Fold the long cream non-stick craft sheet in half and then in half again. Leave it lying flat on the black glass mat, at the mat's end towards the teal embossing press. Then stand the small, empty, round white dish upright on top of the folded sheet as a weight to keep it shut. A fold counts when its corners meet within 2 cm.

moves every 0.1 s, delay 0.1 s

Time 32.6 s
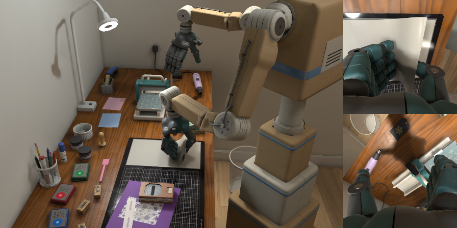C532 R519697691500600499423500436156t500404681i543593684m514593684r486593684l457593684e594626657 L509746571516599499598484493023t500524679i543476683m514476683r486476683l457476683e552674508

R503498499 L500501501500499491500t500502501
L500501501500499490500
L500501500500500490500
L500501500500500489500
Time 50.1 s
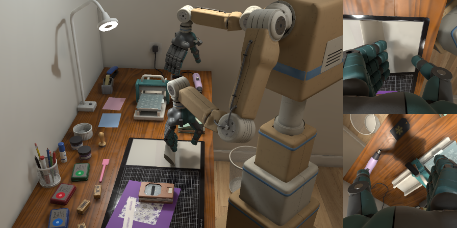C532 R519697691500600499423500436156t500404681i543593684m514593684r486593684l457593684e594626657 L514737571510599500599490495060t500544680i543459684m514459684r486459684l457459684e556674504

L499511500
L499509500
L499507500
L499506500
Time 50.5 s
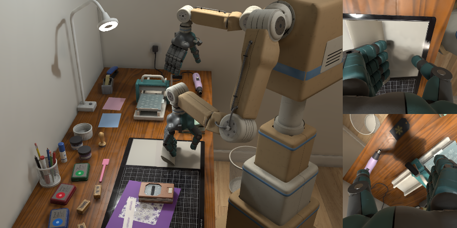C532 R518697691500600499423500436156t500404681i543593684m514593684r486593684l457593684e594626657 L513743571511599500599489495060t500544680i543459684m514459684r486459684l457459684e558675506

L500505500
L501505500
hold
hold
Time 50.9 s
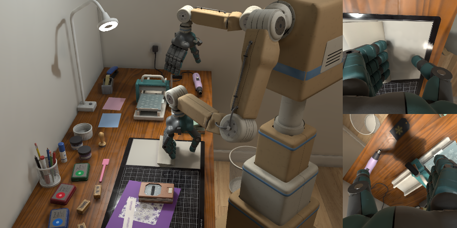C532 R518697691500600499423500436156t500404681i543593684m514593684r486593684l457593684e594626657 L512746571510599500599490495060t500544680i543459684m514459684r486459684l457459684e558675507

Li500499500m500499500r500499500
Ll500499500
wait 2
L501500500
L502502500
L502503500
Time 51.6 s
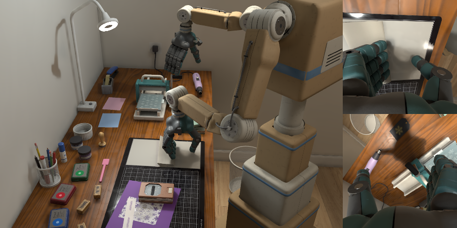C532 R519697691500600499423500436156t500404681i543593684m514593684r486593684l457593684e594626657 L512746571510600500599490495060t500544680i543459683m514459683r486459683l457459683e559676507

L502503500
hold
L502504499
Li500498501m500498501r500498501l500498501
hold
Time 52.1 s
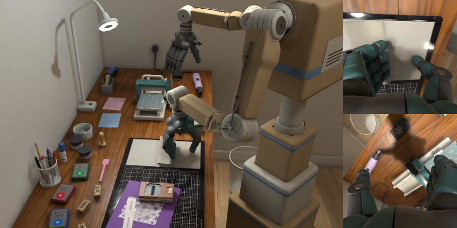C532 R519697691500600499423500436156t500404681i543593684m514593684r486593684l457593684e594626657 L512746571509600499599491495059t500544680i543459683m514459683r486459683l457459683e559676507

hold
L502493500i500497501
L503486500m500497501r500497501l500497501
L503480501i500499500m500499500r500499500l500499500
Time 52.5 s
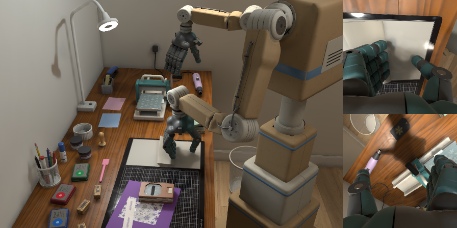C532 R519697691500600499423500436156t500404681i543593684m514593684r486593684l457593684e594626657 L512745571509600499599491495061t500544680i543458684m514458684r486458684l457458684e558675506

L503477502500500500500i500501499m500501499r500500499l500501499
L501478504r500501499
L500482505500500501500
L500489504
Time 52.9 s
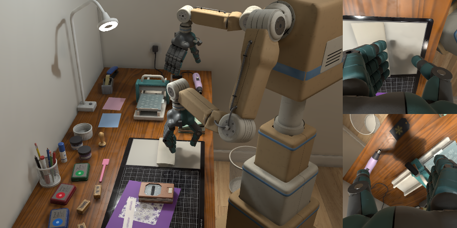C532 R518697691500600499423500436156t500404681i543593684m514593684r486593684l457593684e594626657 L513737572509600500599491495061t500544680i543458683m514458683r486458683l457458683e556674505

hold
hold
hold
L491501499
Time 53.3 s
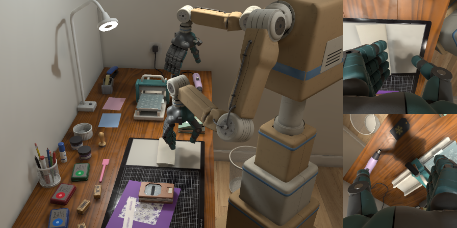C532 R518697691500600499423500436156t500404681i543593684m514593684r486593684l457593684e594626657 L512735573509600500600491495060t500544680i543458683m514458683r486458683l457458683e555674506

L480503499
L474504499500500501500
L475505499
L482507499
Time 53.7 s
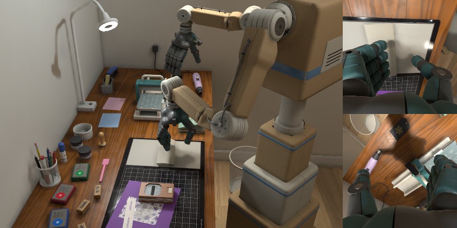C532 R518697691500600499423500436156t500404681i543593684m514593684r486593684l457593684e594626657 L505736572508600499600492495060t500544680i543458683m514458683r486458683l457458683e549672506

L489508498500500502500
L495509499
L498510499
L499508499
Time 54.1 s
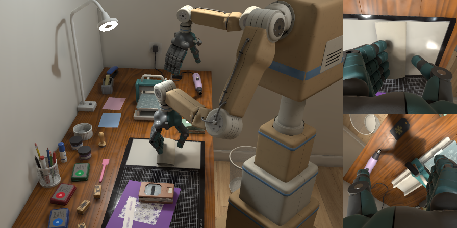C532 R518697691500600499423500436156t500404681i543593684m514593684r486593684l457593684e594627657 L498741572507600499600493495060t500544680i543458683m514458683r486458683l457458683e546672508

L499506500
L500505500
L501504500
L501504500
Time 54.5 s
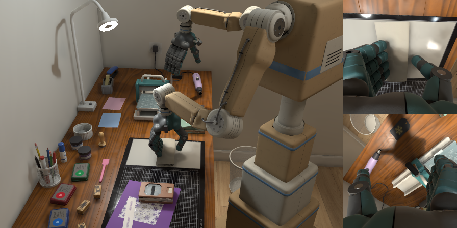C532 R518697691500600499423500436156t500404681i543593684m514593684r486593684l457593684e594626657 L497745572507600499600493495060t500544680i543458683m514458683r486458683l457458683e547673509

L501504500
L501503499
L501502499
L501503499i500499501l500499501
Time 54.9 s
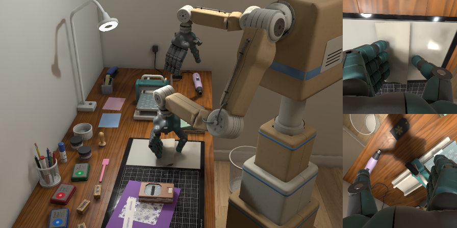C532 R519697691500600499423500436156t500404681i543593684m514593684r486593684l457593684e594626657 L497746572506600499600494495060t500544680i543459683m514459683r486459683l457459683e547673510

L502504499m500499501r500499501
hold
Lr500498501
Li500498501m500498501l500498501
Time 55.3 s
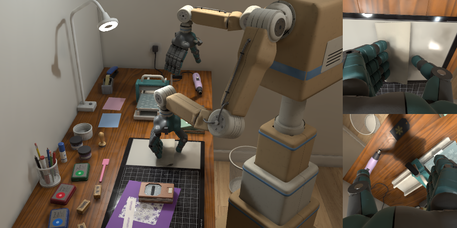C532 R519697691500600499423500436156t500404681i543593684m514593684r486593684l457593684e594626657 L497747572505600499600495495059t500544680i543459683m514459683r486459683l457459683e548673510

hold
hold
R501495500501500501500 L501498499i500497501m500497501r500497501l500497501
R499490501 L501491499t500503500i500495501m500495501r500495501l500495501
R497484503502499502500 L500483499501496498500i500494500m500494500r500494500l500494500
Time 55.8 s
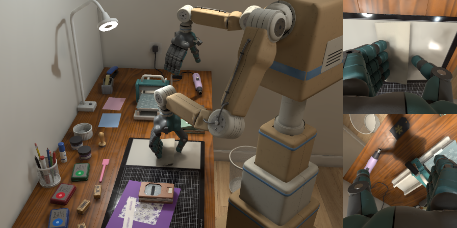C532 R517696692500600500423500436156t500404681i543593684m514593684r486593684l457593684e594625657 L497745572506600499600494495062t500545680i543457684m514457684r486457684l457457684e547673509

R495478505503499503500 L500477500501491500500i500497499m500498499r500498499l500497499
R494473505503499503500 L499474500501485501500t500505500i500497499m500497499r500497499l500497499
R491468507504499503500 L497472500501478501500t500504500i500499499m500499499r500499499l500499499
R489465507505499504500 L494470500502473501500t500507500i500496500m500496500r500496500l500496500
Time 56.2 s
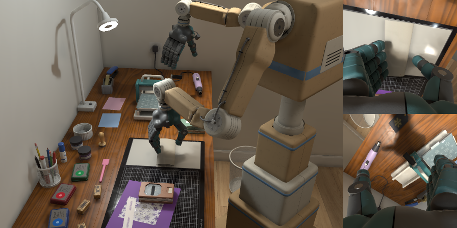C532 R513687694496600504424500435156t500404681i543593684m514593684r486593684l457593684e593623657 L496737572505600502599495513068t500547680i543454683m514454683r486454683l457454683e544670506

R488462506505499504500 L492469501502471502500t500503500i500498500m500498500r500498500l500498500
R488460506505499505500 L489467501503469502500t500507500i500494500m500494500r500494500l500494500
R488458506506498505500 L487465501503466501500t500503500i500498500m500498500r500498500l500498500
R489459504506498505500 L484464501504463500500t500508500i500493500m500493500r500493500l500493500
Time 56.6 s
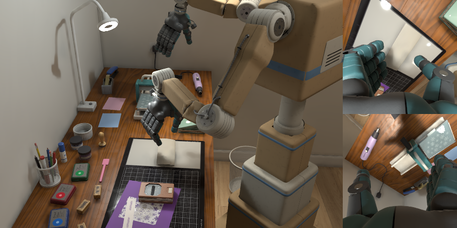C532 R506671698490599512425500434156t500404681i543593684m514593684r486593684l457593684e590615658 L491723572500600506583497556076t500552680i543450683m514450683r486450683l457450683e537663499

R490459503505499504500 L481464503505462500500t500503500i500498500m500498500r500498500l500498500
R492462503505499504500 L478464502506460500500t500507500i500493500m500493500r500493500l500493500
R493464502505499504500 L476464502507459500500t500503500i500498500m500498500r500498500l500498500
R496470500504499504500 L474465502508458499500t500508500i500493500m500493500r500493500l500493500
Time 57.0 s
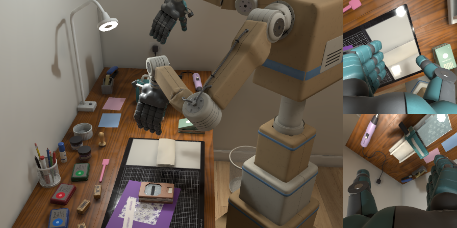C532 R500655700484597519427501432156t500404681i543593684m514593684r486593684l457593684e588606658 L481708574494599512537491592086t500557680i543445683m514445683r486445683l457445683e525650493

R497474500503499503500 L472465503508458498500t500503500i500498500m500498500r500498500l500498500
R500482500502499502500 L470466502509457497500t500507500i500493500m500493500r500493500l500493500
R502488499 L469468503510457497500t500507500i500494500m500494500r500494500l500494500
R504495498501500501500 L470470502511457496500
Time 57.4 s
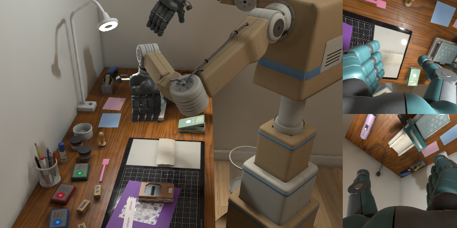C532 R497645701480595523427501431156t500404681i543593684m514593684r486593684l457593684e587601658 L468694575487597518474479594096t500562680i543440683m514440683r486440683l457440683e515632489

R504497498 L470471502512458496500
L470473502512459495500
L470475502513459495500
L471478502513461494500
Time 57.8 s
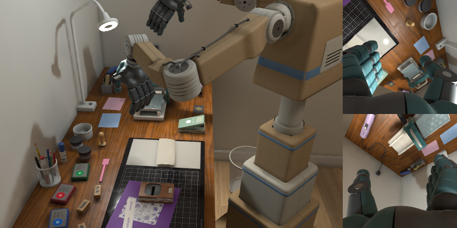C532 R497644701480595524427501431156t500404681i543593684m514593684r486593684l457593684e587602658 L452681577480594526417469547104t500567680i543436683m514436683r486436683l457436683e509617488

L473480502513463494500
L475482502513464494500
L477484501513465493500
L480486501513468493500
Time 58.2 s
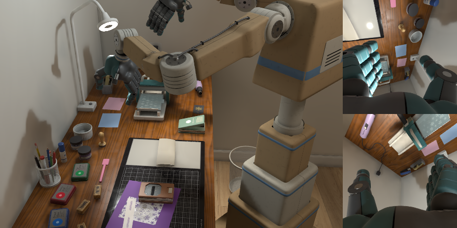C532 R497644701480595524427501431156t500404681i543593684m514593684r486593684l457593684e587602658 L441675578475592530403474497105t500567680i543436683m514436683r486436683l457436683e507614489

L482488501513470494500
L485489500512473494500
L487491500511475494500
L489492500510478495500
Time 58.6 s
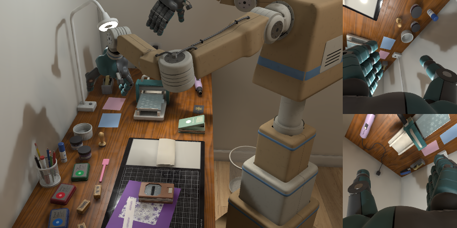C532 R497644701480595524427501431156t500404681i543593684m514593684r486593684l457593684e587602658 L432670579469588535415491448105t500567680i543436683m514436683r486436683l457436683e505613491

L492494500509482495500
L497496499505490498500
L501497499502497500500
hold
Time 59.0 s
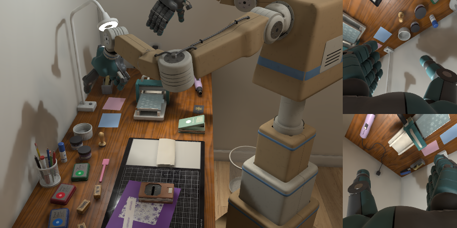C532 R497645701480595524427501431156t500404681i543593684m514593684r486593684l457593684e587602658 L429670579467587537426500433105t500567680i543436683m514436683r486436683l457436683e505613491

hold
hold
R505501499 L502501499
R505506499e497495498 L502505499e498519507
R505512498e497502498 L502511499e498524507
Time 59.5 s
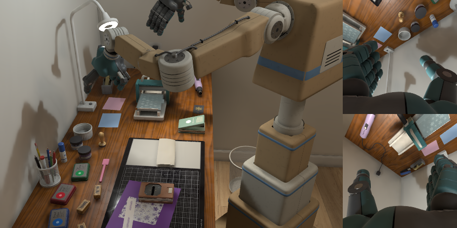C532 R497645701480595524427501431156t500404681i543593684m514593684r486593684l457593684e587602658 L429670579467587537425500434105t500567680i543436683m514436683r486436683l457436683e506613491

R505517498e497507498 L502516499e498528507
R505520498e498510498 L502519498e499531507
R505521498e498510498 L502520498e499531507
R505517498e497507498 L502516499e498528507
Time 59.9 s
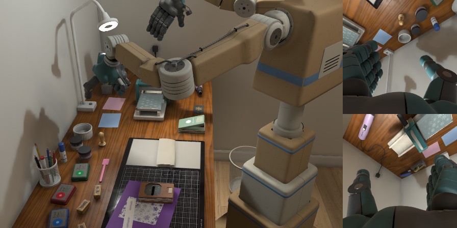C532 R497654701480595523427501432156t500404681i543593684m514593684r486593684l457593684e587612658 L429679579467587537425500434105t500567680i543436683m514436683r486436683l457436683e506623491

R505514498e497505498 L502513499e498526507
R505512498e497503498 L502511499e498524506
R505512498e497503499 L502511499e498523506
R504512498e497503499 L502510499e497523506
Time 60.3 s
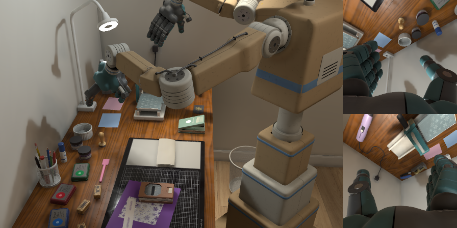C532 R497661701480595524427501431156t500404681i543593684m514593684r486593684l457593684e587619658 L429686579467587537425500434105t500567680i543436683m514436683r486436683l457436683e506629491

R504516498e497506499 L502514499e497526506
R505518498e497508499 L502516499e497528506
R505517499e497508499 L502516499e498527506
R505514498e497507499 L502514499e498525506
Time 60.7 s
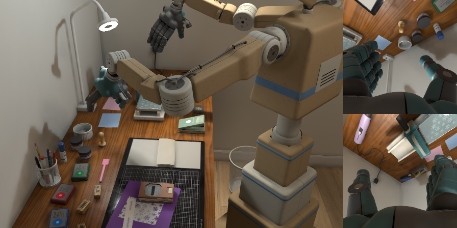C532 R497669701480595523427501431156t500404681i543593684m514593684r486593684l457593684e587627658 L429694579467587537425500434105t500567680i543436683m514436683r486436683l457436683e506637491

R505513498e497505499 L502512499e497525506
R504514498e497505499 L502513499e498525506
R504513499e497504499 L502511499e497523506
R504514498e497506499 L502512499e497524505
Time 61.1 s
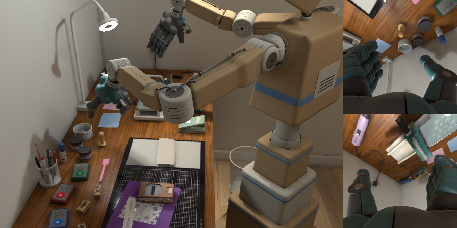C532 R497676701480595523427501431156t500404681i543593684m514593684r486593684l457593684e587634658 L429701579467587537425500434105t500567680i543436683m514436683r486436683l457436683e505643491

R504514498e497507499 L502513499e497525505
R504516498e497508500 L502515499e497526505
R504516499e497509500 L502515498e497525505
R504516499e497510500 L502515498e498525505
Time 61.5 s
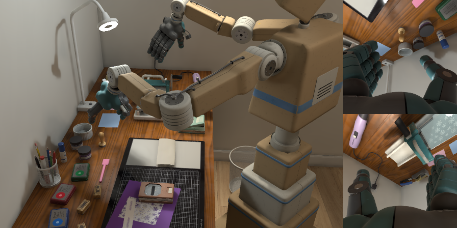C532 R497682701480595523427501431156t500404681i543593684m514593684r486593684l457593684e587640658 L429707579467587538425500434105t500567680i543436683m514436683r486436683l457436683e505648491

R504516499e497509500 L502514499e498525506
R504514499e497508500 L502513499e498525506
R504512499e497507500 L502512499e497523505
R504514498e497509500 L502513499e497524505
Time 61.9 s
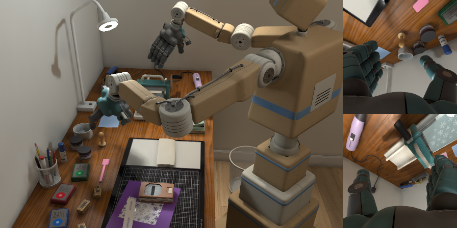C532 R497690701480595523427501431156t500404681i543593684m514593684r486593684l457593684e587651659 L429715579467587537425500434105t500567680i543436683m514436683r486436683l457436683e505655491

R504514498e497509500 L502513499e497523505
R504510499e496506500 L502509499e497519504
R503504499e496501501 L502503498e497514504
R503499499e496494500
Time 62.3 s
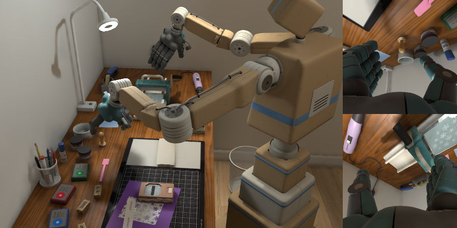C532 R497696701480595524427501431156t500404681i543593684m514593684r486593684l457593684e586658659 L429721579467587538425500434105t500567680i543436683m514436683r486436683l457436683e505659490

hold
hold
hold
hold
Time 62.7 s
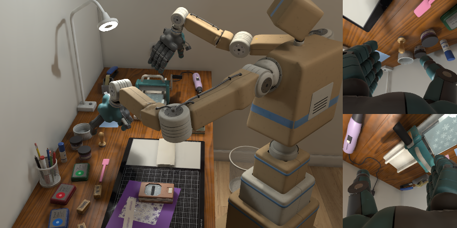C532 R497695701480595524427501431156t500404681i543593684m514593684r486593684l457593684e586658659 L429721579467587537425500434105t500567680i543436683m514436683r486436683l457436683e505658490

L492498506
L483498512
L475500519
L469500523500499501500
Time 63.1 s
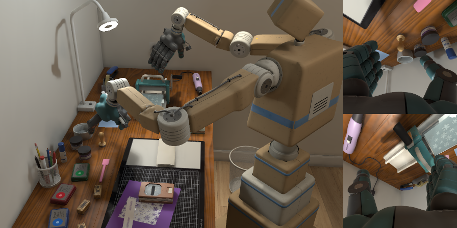C532 R497695701479595524427501431156t500404681i543593684m514593684r486593684l457593684e586658659 L425721582467587538425501434105t500567680i543436683m514436683r486436683l457436683e503665495

L466499527
L465499527
L467499526
L470499523
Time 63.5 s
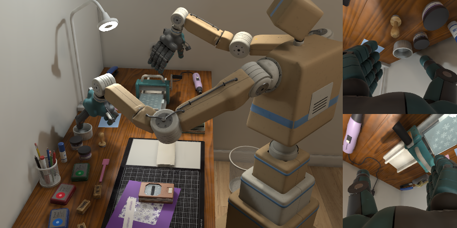C532 R497696701479595524427501431156t500404681i543593684m514593684r486593684l457593684e586658659 L408722595468587538425501434105t500567680i543436683m514436683r486436683l457436683e495679523

L476498519
L484498513
L492498506
hold
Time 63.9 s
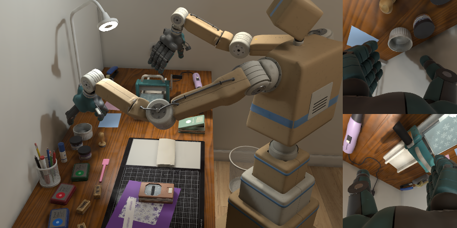C532 R497696701479595524427501431156t500404681i543593684m514593684r486593684l457593684e586658659 L399723602468587538425501434105t500567680i543436683m514436683r486436683l457436683e492678536

hold
hold
L499508502
R504499499 L497520506
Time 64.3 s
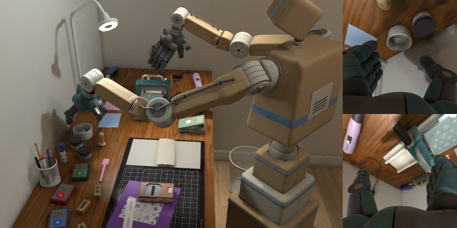C532 R497696701480595524427501431156t500404681i543593684m514593684r486593684l457593684e586658659 L398723603467587537425500434105t500567680i543436683m514436683r486436683l457436683e492678537

L497526508
L497523507
L499519503
L501514501
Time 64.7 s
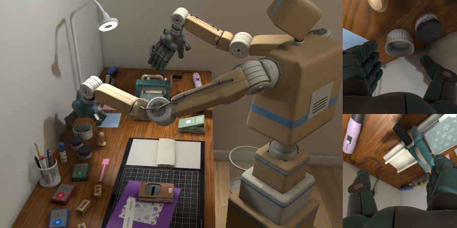C532 R497696701480595524427501431156t500404681i543593684m514593684r486593684l457593684e586658659 L396735606468587537425501434105t500567680i543436683m514436683r486436683l457436683e493680544

L502511499
L503511499
L503511499
L503510499
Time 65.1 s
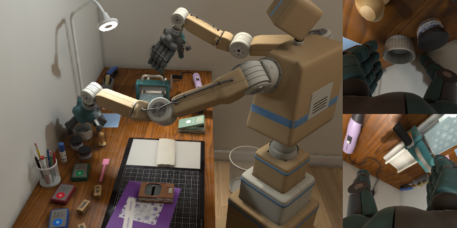C532 R497696701480595524427501431156t500404681i543593684m514593684r486593684l457593684e586659659 L396740606467587537425500434105t500567680i543436683m514436683r486436683l457436683e494682546

L503504499
L503499499
hold
Lt500497500i500503500m500503500r500503500l500503500
Lt500492500i500508500m500508500r500508500l500508500
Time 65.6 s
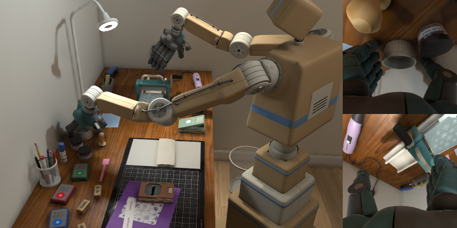C532 R497696701480595524427501431156t500404681i543593684m514593684r486593684l457593684e586658659 L396744606467587537425500434105t500567680i543436683m514436683r486436683l457436683e494683546

Lt500488500i500512500m500512500r500512500l500512500
Lt500488500i500512500m500512500r500512500l500512500
Lt500488500i500511500m500511500r500511500l500511500
Lt500500499i500499500m500499500r500499500l500499500
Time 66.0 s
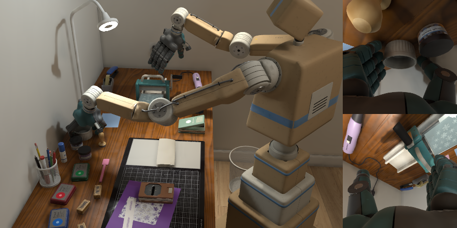C532 R497696701480595524427501431156t500404681i543593684m514593684r486593684l457593684e586658659 L396744606467587537425500434084t500557680i543447684m514447684r486447684l457447684e494683546

Lt500497500i500499500m500499500r500499500l500499500
Lt500491500i500501500m500501500r500501500l500501500
Lt500488500i500504500m500504500r500504500l500504500
hold
Lt500486498i500507499m500507499r500508499l500507499
Li500508499m500508499r500509499l500508499
hold
Lt500487499
R504498498 Lt500486499
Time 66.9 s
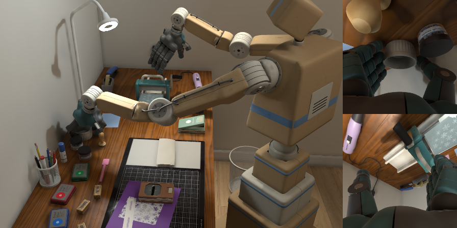C532 R497696701480595524427501431156t500404681i543593684m514593684r486593684l457593684e586658659 L396744606467587537425500434080t500555680i543449683m514449683r486449683l457449683e494683546

hold
hold
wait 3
R504496499 L503494499
R504490499e498479499 L503488499e499488511
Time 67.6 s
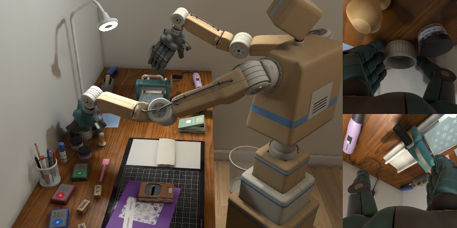C532 R497695701480595524427501431156t500404681i543593684m514593684r486593684l457593684e586659659 L396744606467587537425500434080t500555680i543449683m514449683r486449683l457449683e494683546

R504482499e498470499 L503480499e499479511
R504475498e498463498 L503472499e499473511
R505474498e498462498 L504470499e498472511
R504476498e498463498 L503474499e499473512
